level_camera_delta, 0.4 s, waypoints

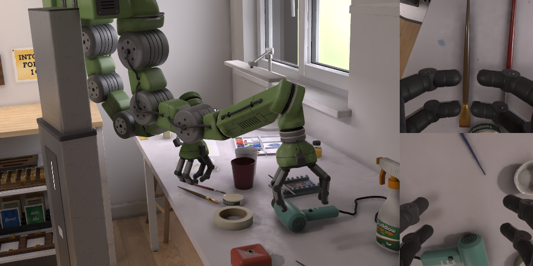R 224 509 1149, 13 99 -11, -99 13 -2, 82, tips 18 -49 146, 18 49 147, -18 49 147, -18 -49 147. L -44 606 1544, 0 100 0, 74 0 68, 14, tips 19 17 128, 18 -13 127, -18 -13 127, -18 13 127. Base. Camera 649, -1 27 96, 100 5 0

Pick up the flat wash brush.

R500500500500500500501t500500500i500500500m500500500r500500500 L499510499500500500510t500503502i500493503m500492503r500507503 B500500500
